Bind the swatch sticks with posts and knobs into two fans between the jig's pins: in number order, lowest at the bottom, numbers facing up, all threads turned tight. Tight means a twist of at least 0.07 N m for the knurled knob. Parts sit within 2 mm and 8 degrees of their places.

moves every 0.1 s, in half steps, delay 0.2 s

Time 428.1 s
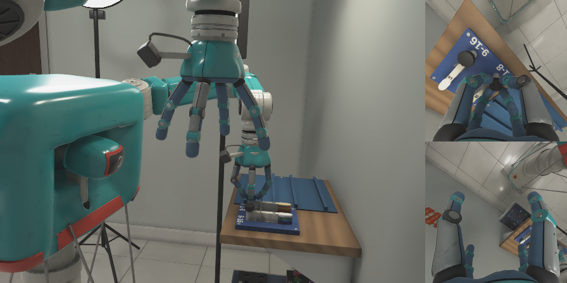C512 R504525371499600500529500596126t500427623i572500623m500572623r428500623e458484316 L528577459500600500401500512019t500516623i516500623m500484623r484500623e520511530

L498498500500542500500
hold
hold
hold
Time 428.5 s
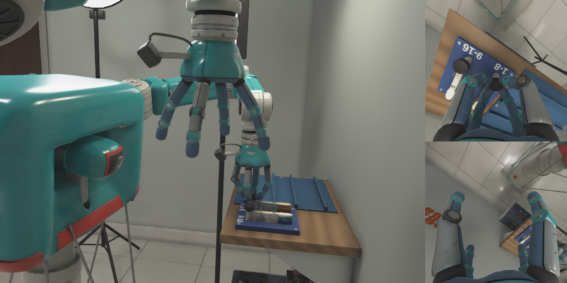C512 R504525371499600500529500596126t500427623i572500623m500572623r428500623e458484315 L528577459500600500407500538019t500516623i517500623m500484623r484500623e520512530

hold
L498498500500514500500
L498498500500526500500
L498498500500518500500
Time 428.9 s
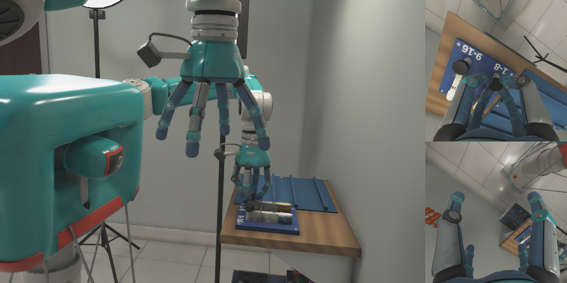C512 R504525371499600500529500596126t500427623i572500623m500572623r428500623e458484315 L528577459500600500408500539019t500516623i516500623m500484623r484500623e520512530

L498498500500506500500
hold
hold
Lt500498499i497500499m500503499r503500499
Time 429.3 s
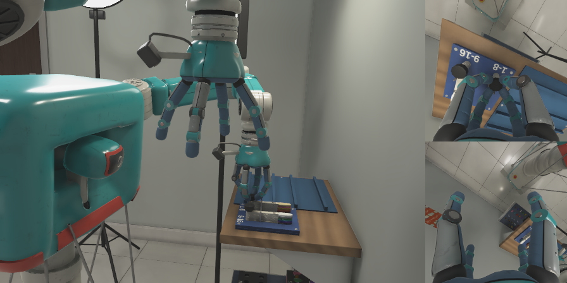C512 R504525371499600500529500596126t500427623i572500623m500572623r428500623e458484315 L528577459500600500413500549019t500516623i517500623m500484623r484500623e520512530

Lt500501500i499500500m500501500r501500500
Lt500502500i502500500m500498500r498500500
Lt500503500i503500500m500497500r497500500
Lt500504500i504500500m500496500r496500500
Lt500505500i505500500m500495500r494500500
hold
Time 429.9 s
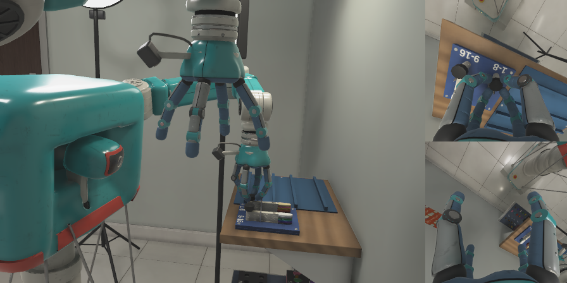C512 R504525371499600500529500596126t500427623i572500623m500572623r428500623e458484315 L528577459500600500413500549025t500519623i519500624m500481623r482500623e520512530

Lm500497500
hold
hold
L500494500
L500486500
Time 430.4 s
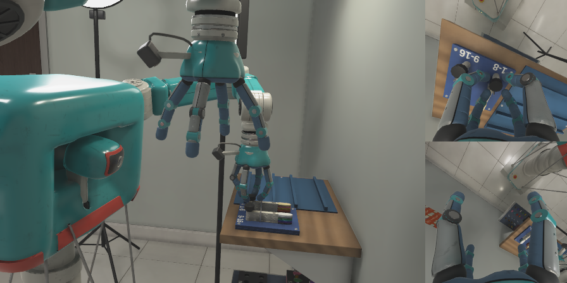C512 R504525371499600500529500596126t500427623i572500623m500572623r428500623e458484315 L528577459500600500413500549033t500523623i523500624m500477623r477500623e520513530

L496472501
L495458503
L488446509
L477436517
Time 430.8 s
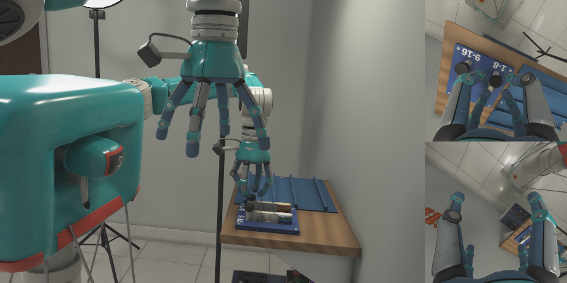C512 R504525371499600500529500596126t500427623i572500623m500572623r428500623e458484316 L528572459500600500413500549033t500523623i523500624m500477623r477500623e519510531

L467430526e473458526
L462430531
L465440526
L474456520
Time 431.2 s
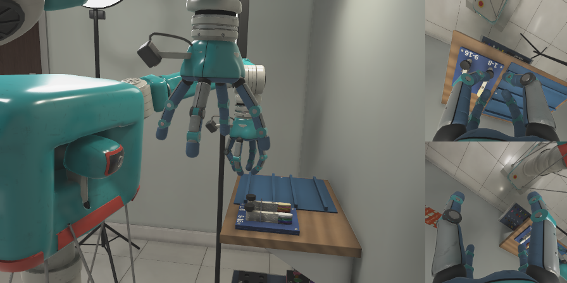C512 R504524371499600500529500596126t500427623i572500623m500572623r428500623e458484315 L522558464500600500413501549033t500523623i523500624m500477623r477500623e514502536

L486474511
L493488504
hold
hold
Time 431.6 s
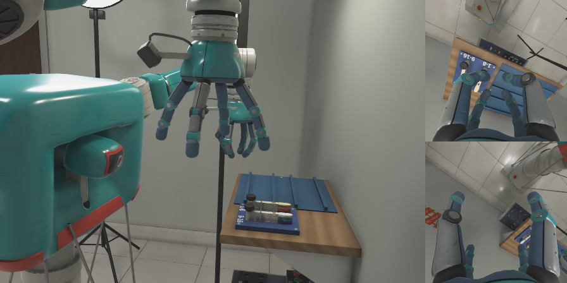C512 R504525371499600500529500596126t500427623i572500623m500572623r428500623e458484315 L519552467500600500413500549033t500523623i523500624m500477623r477500623e511500539

L498498492
L496498480
L493498467
L491496459
